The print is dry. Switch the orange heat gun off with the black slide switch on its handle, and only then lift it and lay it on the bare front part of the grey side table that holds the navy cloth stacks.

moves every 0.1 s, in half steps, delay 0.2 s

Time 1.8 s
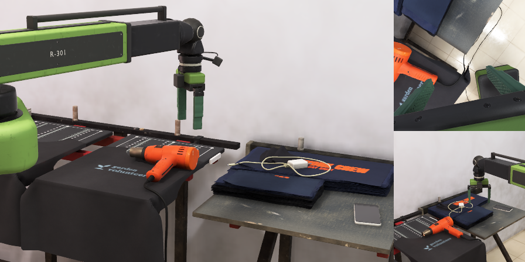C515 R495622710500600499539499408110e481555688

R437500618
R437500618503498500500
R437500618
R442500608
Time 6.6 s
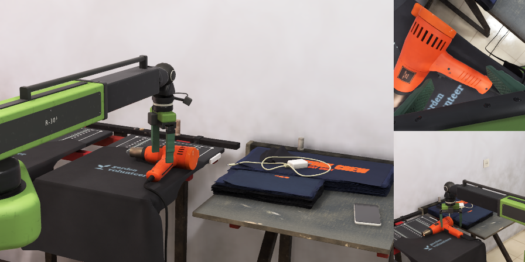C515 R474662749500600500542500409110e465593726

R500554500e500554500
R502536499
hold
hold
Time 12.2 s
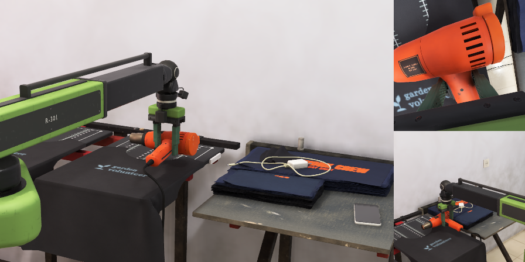C515 R477660756500600500589500454053e467592733

hold
hold
hold
hold
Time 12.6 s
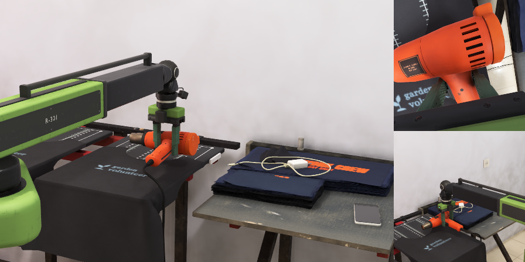C515 R477660756500600500589500454053e467592733

hold
hold
hold
R521498485
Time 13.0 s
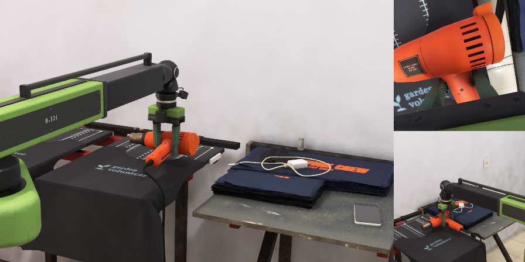C515 R477660756500600500589500454053e467592733

R546498467
R576498447
R592498436
R604498428
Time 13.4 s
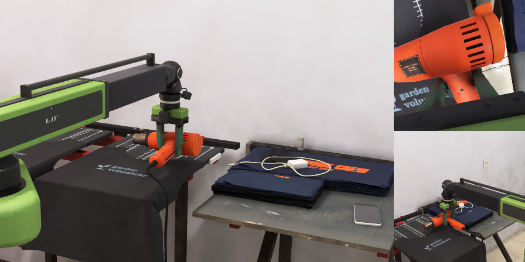C515 R481660753500600500589500454053e469592731

R609498425502498499500
R608498423
R608498423
R608498423
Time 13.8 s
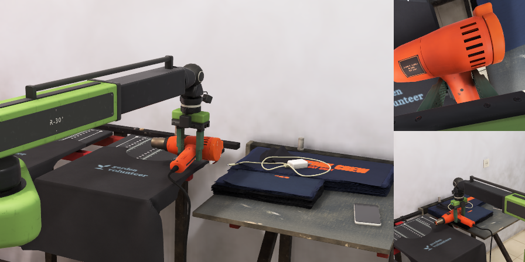C515 R499660742500600501589500455053e484592721

R609498425
R611498423502500499500
R609498425
R609498425
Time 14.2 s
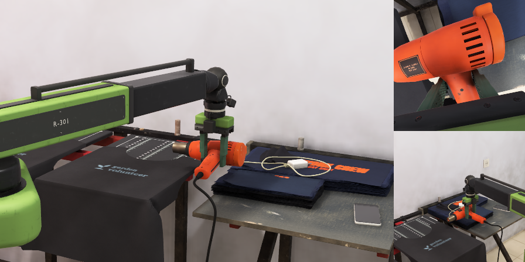C515 R517660729500600501589500455053e500592709

R609498425
R609498425
R608498423502498499500
R608498423
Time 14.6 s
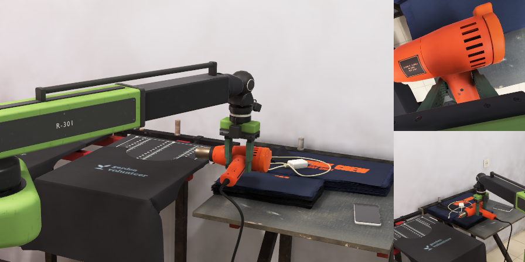C515 R536660716500600502589501455053e516592698

R609498425
R609498425
R609498425
R609498425
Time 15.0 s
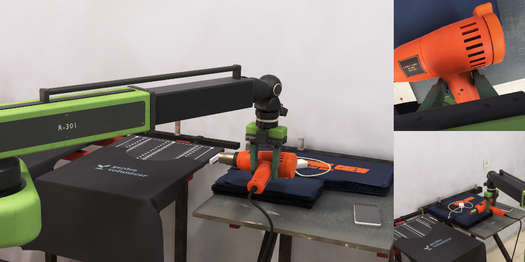C515 R554659703500600502590501456053e533592687

R607498426502498499500
R595498433
R577498446
R547498466
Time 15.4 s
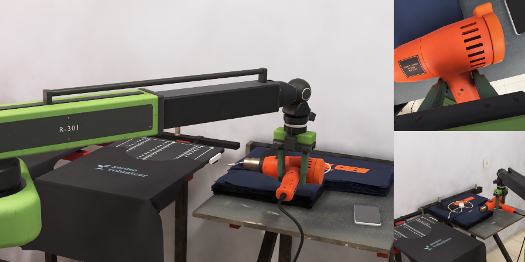C515 R572660691500600503590501457053e550592676

R523498484
hold
hold
hold
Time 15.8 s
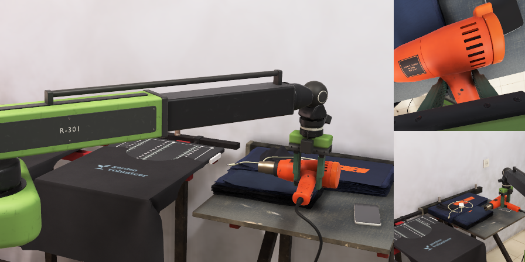C515 R580660685501600503590501457053e559592670

hold
hold
hold
R497498500
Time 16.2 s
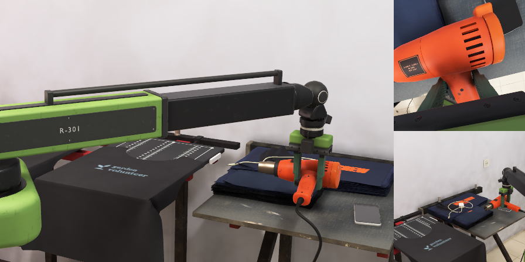C515 R581660685501600503590501457053e559592670

hold
hold
hold
hold
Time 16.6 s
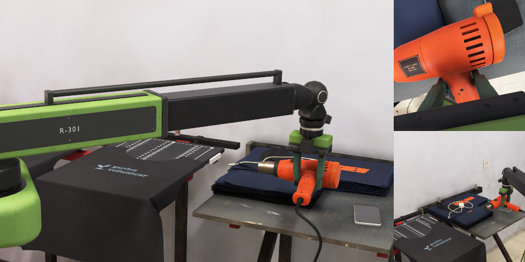C515 R580659685501600503590501457053e559592670

hold
hold
hold
hold
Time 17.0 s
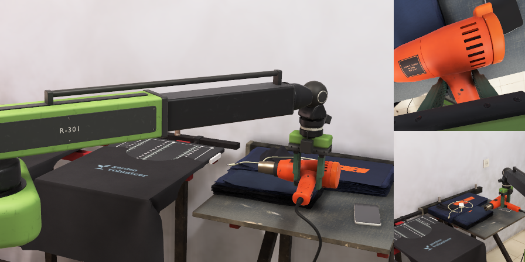C515 R580659685501600503590501457053e559592670

R499506498e499512498
R499520498e499526498
R500540500e499538498
R500558500e500550500
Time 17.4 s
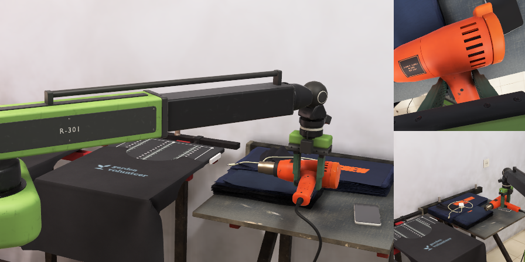C515 R580660685501600503590501457053e559593670

R500566500e500556500
R499566498e499558498
R499566498e499558498
R500564500502500499500e499558498
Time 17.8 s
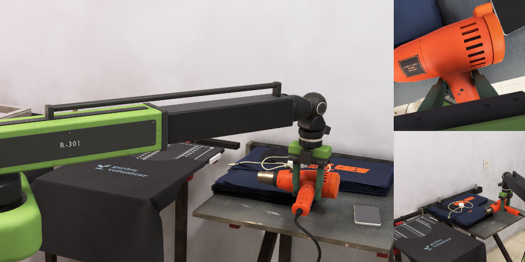C515 R580669685501600503590501457053e559600670

R500564500e499558498
R500560500e499558498
R500552500e499556498
R500534500e499540498
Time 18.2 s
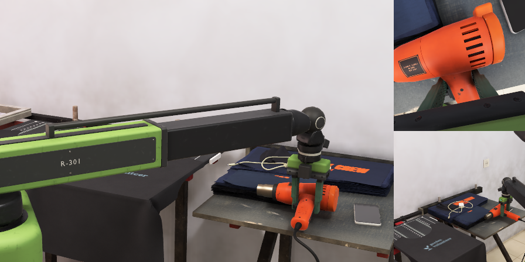C515 R580679685501600503590500457053e558610670

Re500522500
R499502498
hold
hold
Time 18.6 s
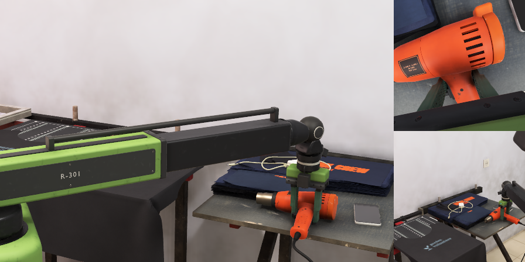C515 R580684685501600503590500457053e558617670

R500504500500500500537
hold
hold
hold
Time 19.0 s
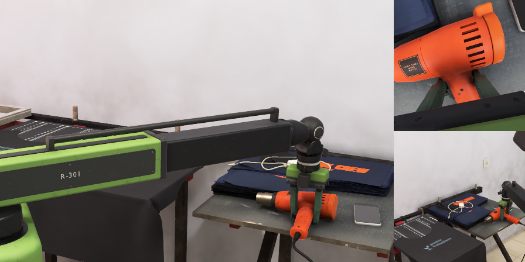C515 R580685685501600503590500457070e558618669

hold
hold
hold
hold
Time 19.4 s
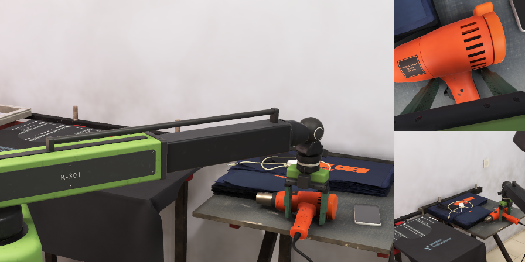C515 R580685685501600503590500457090e558618669

hold
hold
R502500499
hold
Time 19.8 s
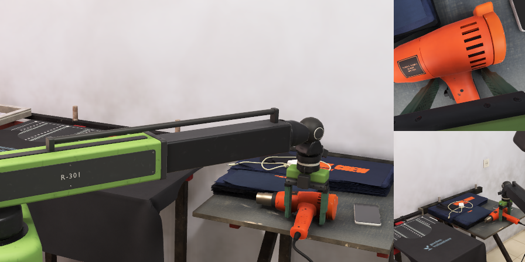C515 R580685685501600503590500457090e558618669

hold
R500496500
R501488502e501488502
R501472502e501472502
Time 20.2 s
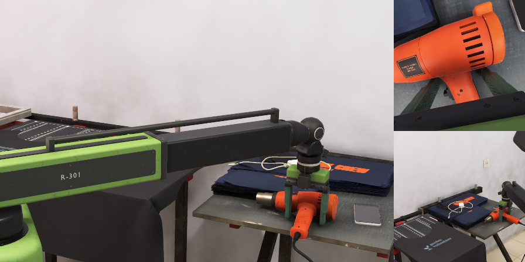C515 R580685685501600503590500457090e558618669

R500456500e501458502
R500440500e500448500
R500430500e500442500
R500430500e500442500
